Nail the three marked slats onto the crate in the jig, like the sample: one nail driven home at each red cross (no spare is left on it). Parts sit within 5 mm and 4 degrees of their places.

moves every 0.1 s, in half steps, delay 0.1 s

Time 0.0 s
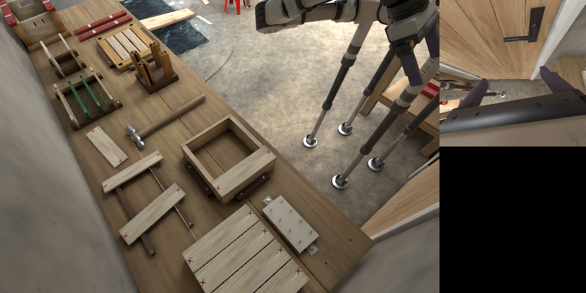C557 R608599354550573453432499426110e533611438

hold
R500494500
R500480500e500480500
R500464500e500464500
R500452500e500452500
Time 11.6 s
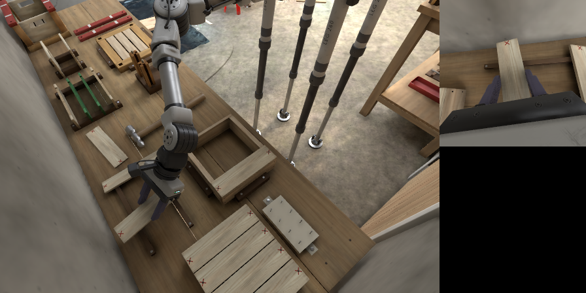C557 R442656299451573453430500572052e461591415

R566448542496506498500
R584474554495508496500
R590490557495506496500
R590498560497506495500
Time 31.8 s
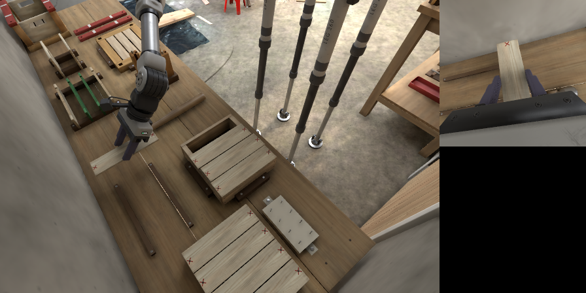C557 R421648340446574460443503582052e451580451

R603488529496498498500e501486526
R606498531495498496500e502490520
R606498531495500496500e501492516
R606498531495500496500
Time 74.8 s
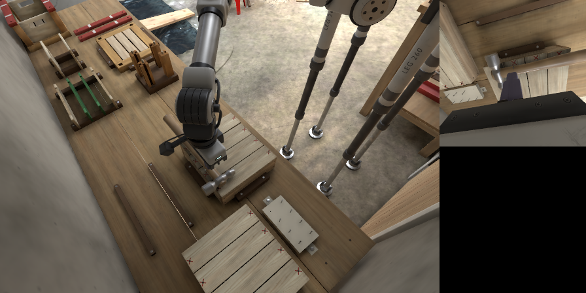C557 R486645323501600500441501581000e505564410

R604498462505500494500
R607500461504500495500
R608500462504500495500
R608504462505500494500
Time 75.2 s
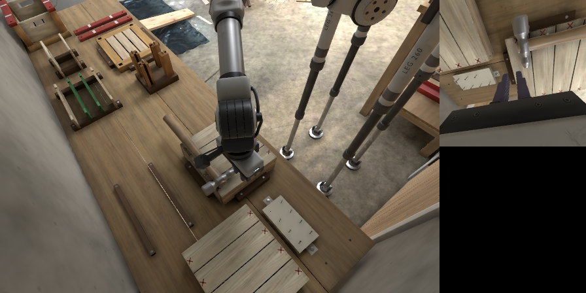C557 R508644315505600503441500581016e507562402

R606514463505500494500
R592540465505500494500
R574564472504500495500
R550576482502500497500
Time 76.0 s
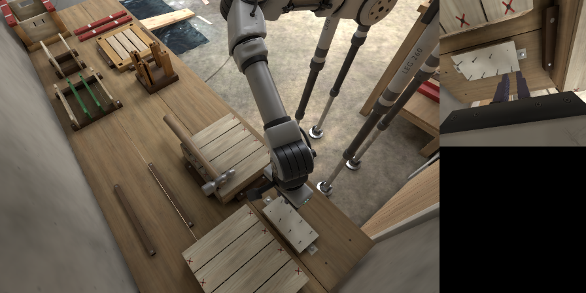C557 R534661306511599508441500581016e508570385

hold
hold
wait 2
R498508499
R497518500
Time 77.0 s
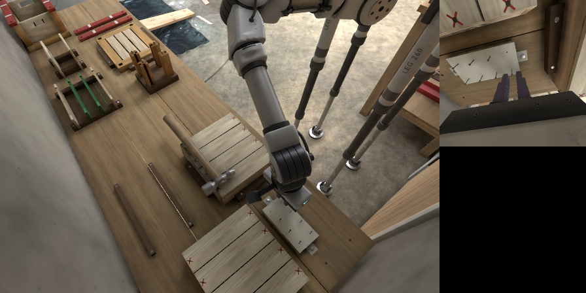C557 R534664306511599508441500581016e508572385

hold
R498500499500500500484
hold
hold
hold
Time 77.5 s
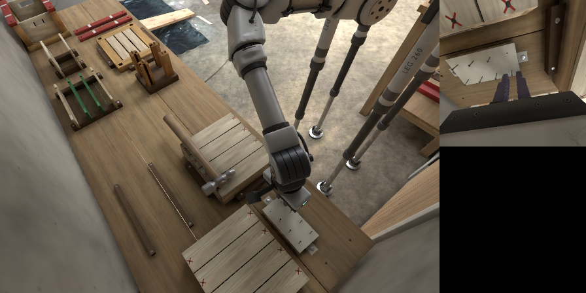C557 R533665306511599508441500581016e508572384

hold
hold
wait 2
R500480500
R500456500
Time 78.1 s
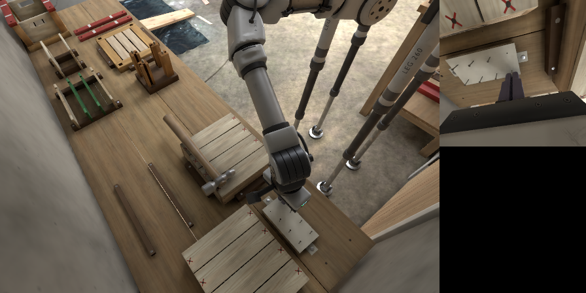C557 R533665306511599508441500581003e508572384

R500428500
R499412502
R483404510
R462412519500500503500e497470542
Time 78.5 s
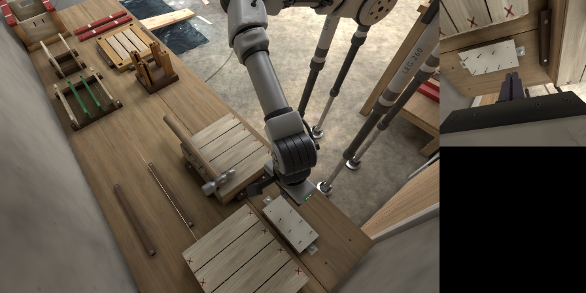C557 R533652306511599507441501581003e509565387

R433440531498500503500e485498558
R411472542496500505500e482510563
R397494547496500505500
R397500547496500505500
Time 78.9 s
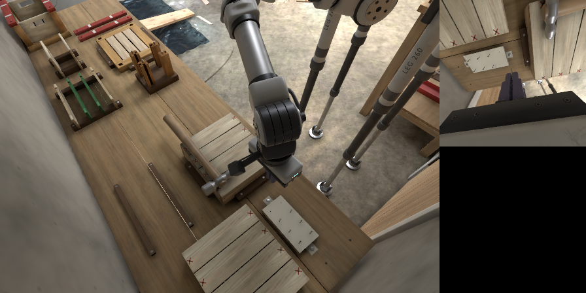C557 R521639312509599506441501580003e507562398

R397502547496500505500
R397502547495500506500
R397500547497500508500
R397502547497500508500
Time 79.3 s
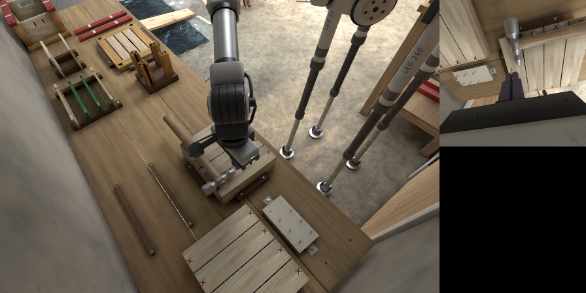C557 R500639321505600503441501580003e505563409

R400508546496500505500
R407518544496502505500
R437538533
R472552519498500503500
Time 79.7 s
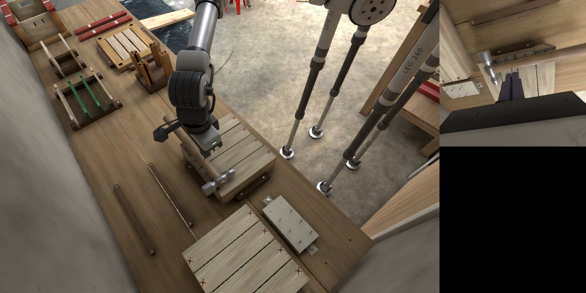C557 R480640330502600500441501581003e504566417

R493540507
hold
hold
hold
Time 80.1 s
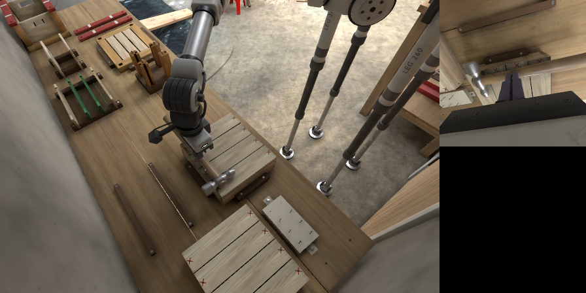C557 R476647333500600499441501581003e504570418

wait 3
R495506511504500501500
R489512519506500502500
R491512516
R497508508
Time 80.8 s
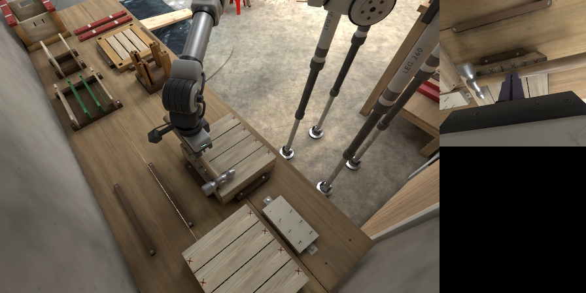C557 R474649335499600502441498581003e504570418

R502504501
R502504501
hold
R500502500501500498511
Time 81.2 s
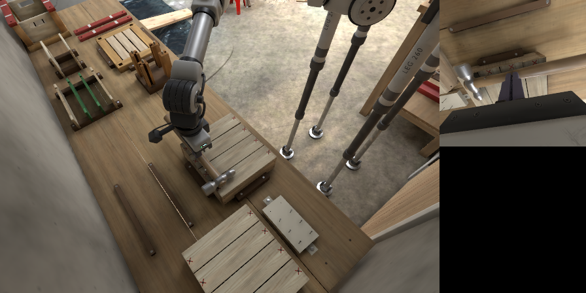C557 R474650336499600502441498581003e504570419

hold
hold
hold
hold
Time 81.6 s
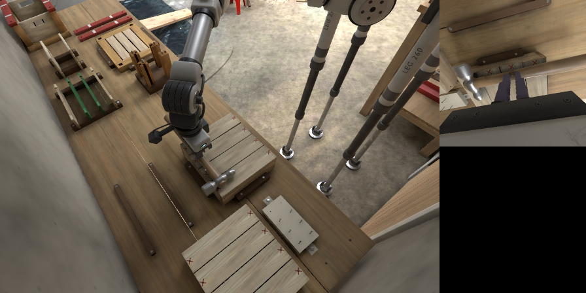C557 R474650336500600502441498581014e503570419

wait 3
R500488500
R500476500500500500487
R503476502497500500500
R506486505496500499500
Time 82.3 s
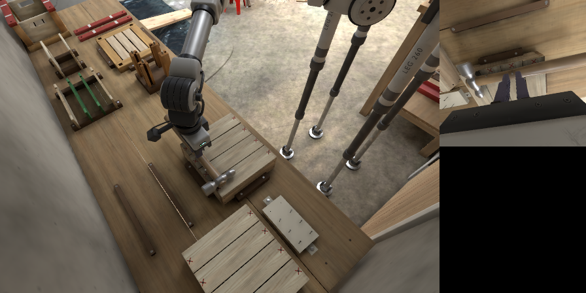C557 R474647336500600502441498581014e504569419

R506494505
hold
hold
hold
hold
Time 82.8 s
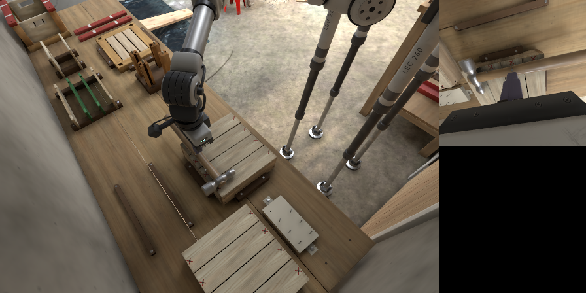C557 R475646336500600500441500581000e504568421

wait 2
R491510496
R484518491
R487520491
R494516495
R496508499
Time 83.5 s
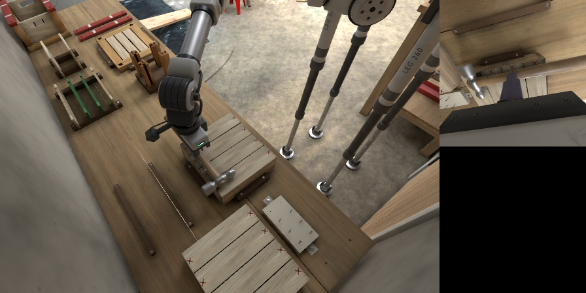C557 R473648335500600500441500581000e503570419

R494506498
R495506496
hold
hold
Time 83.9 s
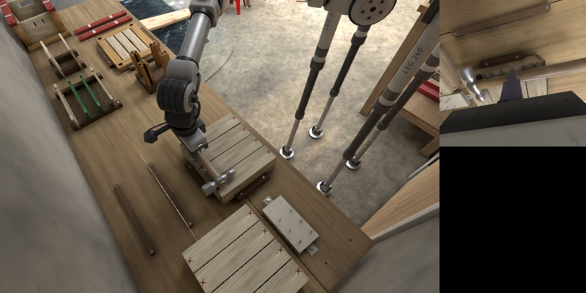C557 R472649334500600500441500581000e503571418

hold
hold
R502514501
R502522501
R500528503501500498500
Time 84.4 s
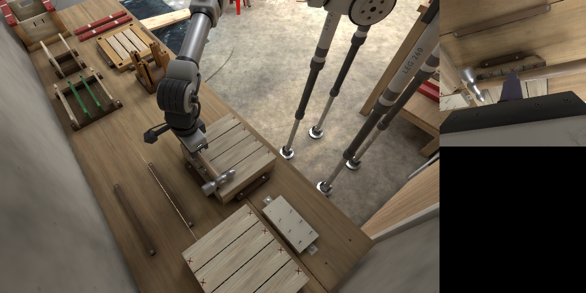C557 R472649334500600500441500581000e503571418

R500534503
R500538503502500497500
R503542502
hold
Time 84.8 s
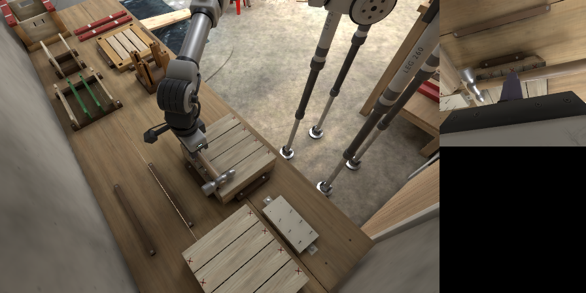C557 R472649334500600500441500581000e503571418

hold
hold
hold
hold
hold
hold
hold
R503540502
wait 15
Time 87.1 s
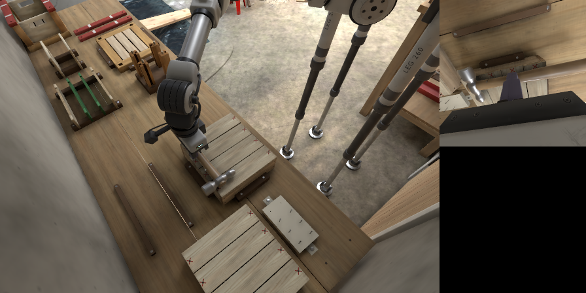C557 R472649334500600500441500581000e503572418

hold
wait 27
R502530501
R502520501501500498500
R502510501
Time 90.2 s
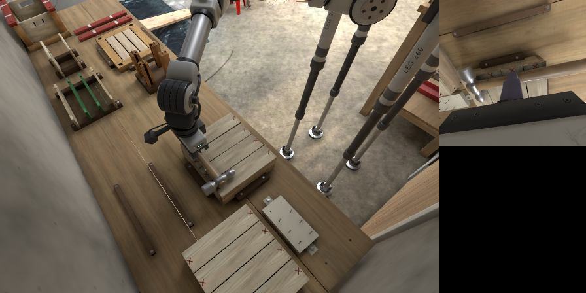C557 R472649334500600500441500581000e503572418

R502504501500500500500
R500502500
hold
hold
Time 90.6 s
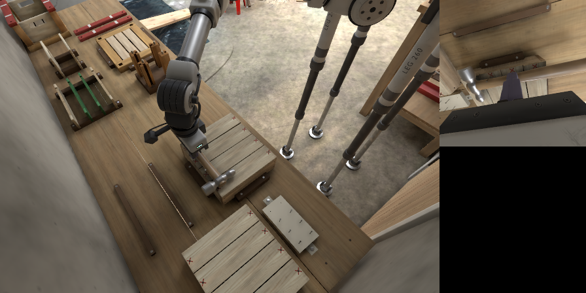C557 R472649334500600500441500581000e503571418

hold
hold
R500496500
R502488501
R508482506
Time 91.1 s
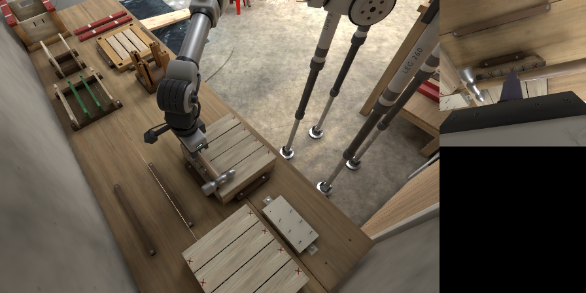C557 R472649334500600500441500581000e503571418

R513482509
R511490508
hold
hold
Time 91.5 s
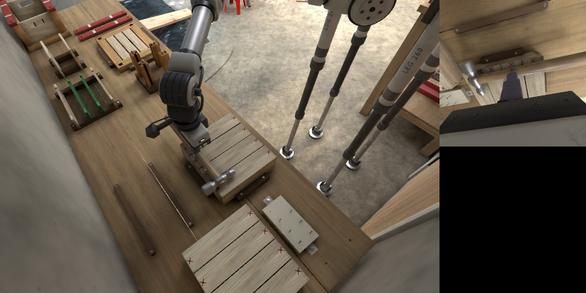C557 R474646336500600500441500581000e504569420

R500500500
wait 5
R500502500
hold
hold
hold
R527496480501500498516
R555492458502500497500
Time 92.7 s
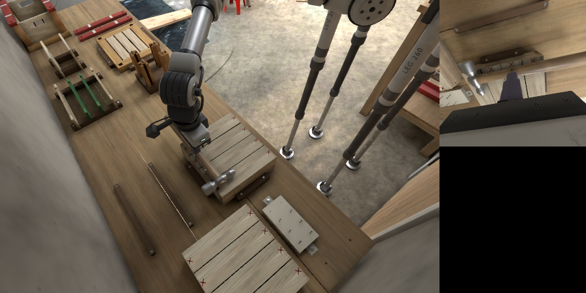C557 R474646336500600500441500581000e504569420

R575492441504498495500
R579496438504500495500
R583498436502500494500
R584500435
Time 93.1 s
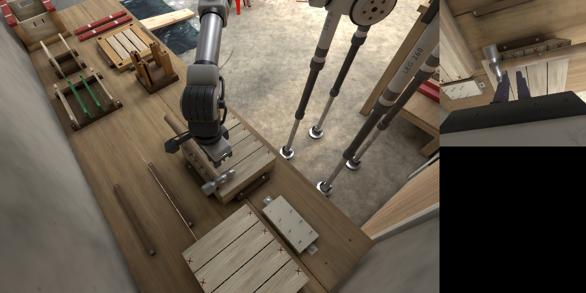C557 R490644324503600503441500581016e504567412

R586500436502500497500
R586500436504500495500
R584500435504500495500
R583502436504500495500
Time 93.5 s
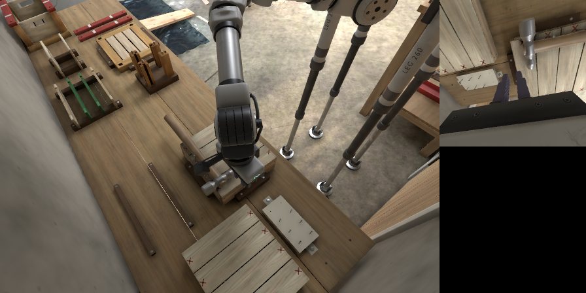C557 R507644311506600504441500581016e505567400

R583508436
R580518440502500497500
R569542446501500496500
R555566458502500494500
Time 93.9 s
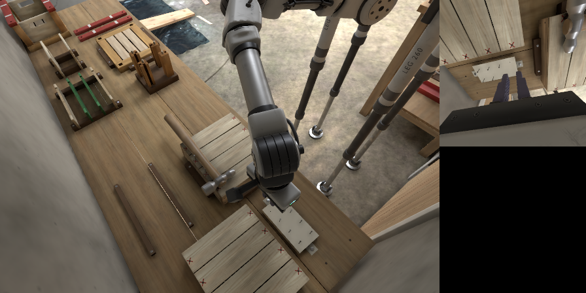C557 R524647299509599507441500580016e509569385

R535574471
R522562484501500498500
R509536494
hold
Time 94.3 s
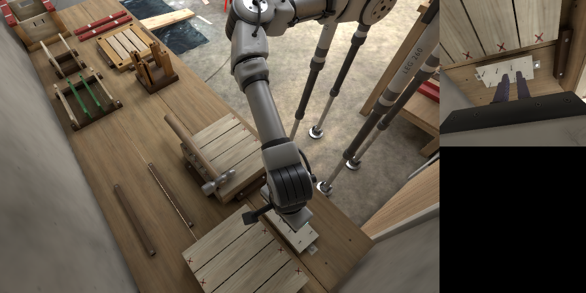C557 R531660294511599508441500580016e511577376

hold
hold
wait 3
R498510499
R497518500
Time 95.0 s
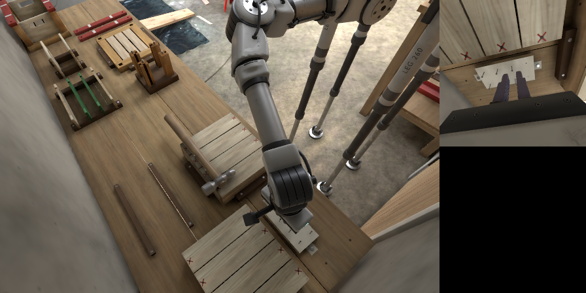C557 R531661293511599508441500581016e511578376

R499522502
R500518500
R500510500
hold
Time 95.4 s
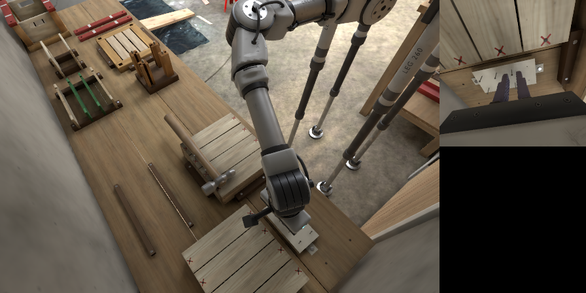C557 R531665293511599508441500581016e511580375

hold
R500500500500500500484
hold
hold
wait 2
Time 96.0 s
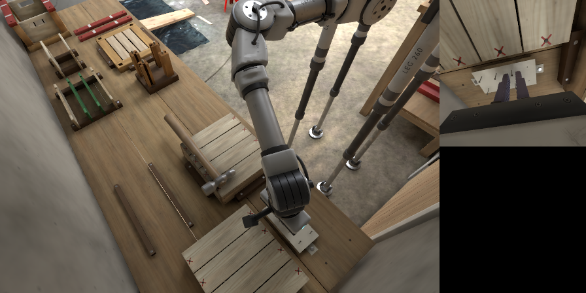C557 R531665294511599508441500581006e511580375

hold
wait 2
R500480500
R500460500
R500432500
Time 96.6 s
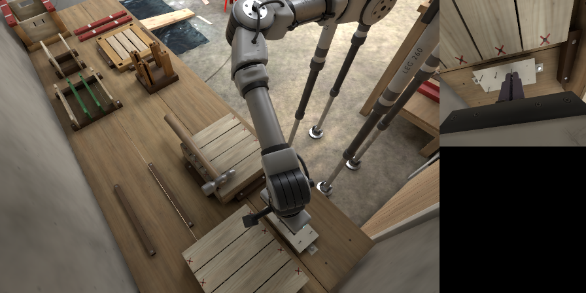C557 R531662293511599508441500581003e511579376

R499418502
R489406509
R474412523500500500500
R450436543499500502500
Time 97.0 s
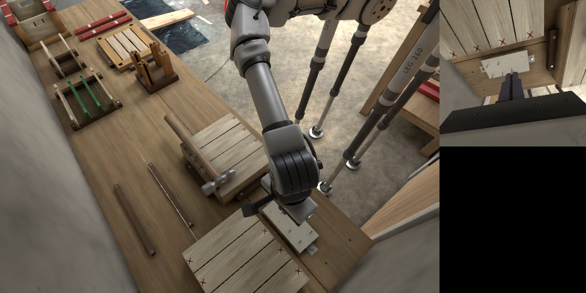C557 R529645295511599507441500580003e511571378

R430466556498500503500
R419488565498500503500
R416498565498500503500
R415500567496500505500
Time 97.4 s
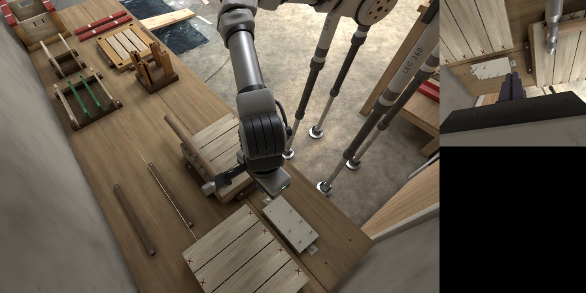C557 R515639306509599506441501581003e508565391

R415500567496500505500
R417500568498500506500
R418502566499500504500
R418502566498500503500
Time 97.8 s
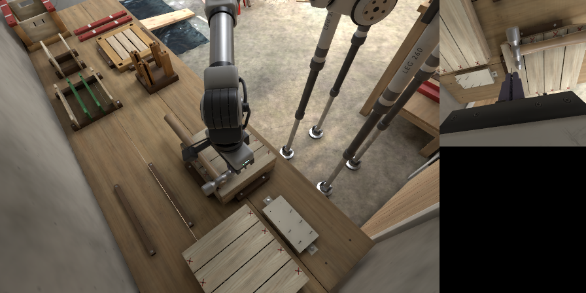C557 R498639319505600503441500580003e505564405

R415502567498500503500
R415500567496500505500
R416502565498500506500
R420510566496500505500
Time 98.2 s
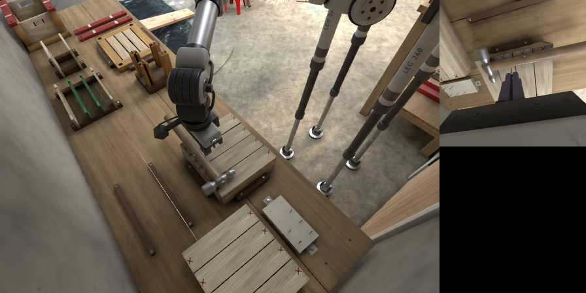C557 R480639333503600501441501580003e505565417

R427522561498500503500
R451540544498500503500
R479550522
R497538508
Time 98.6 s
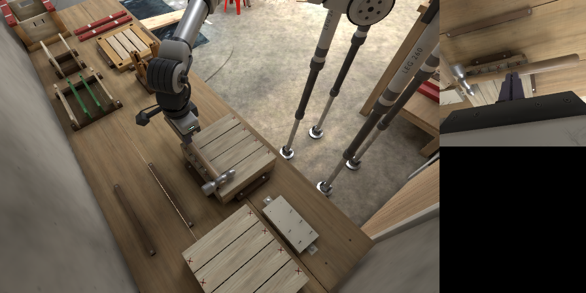C557 R468645343500600499441501580003e504568425

hold
hold
hold
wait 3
R495504511504500501500
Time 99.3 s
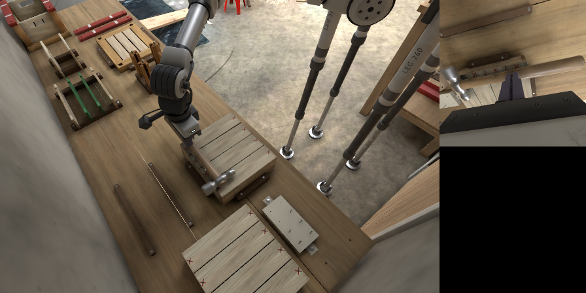C557 R468648344500600499441501580003e504571426

R490510520507502500500
R493510517
R498508506
R502506501
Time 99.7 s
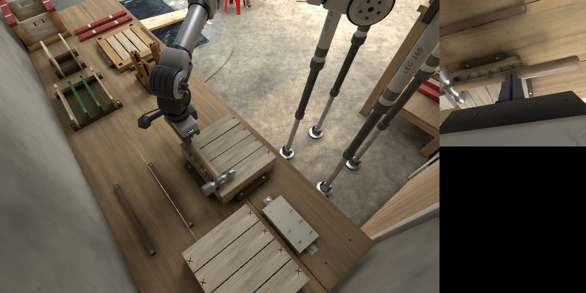C557 R466649347500600502441498581003e504571426

hold
hold
R500502500500500500511
hold
hold
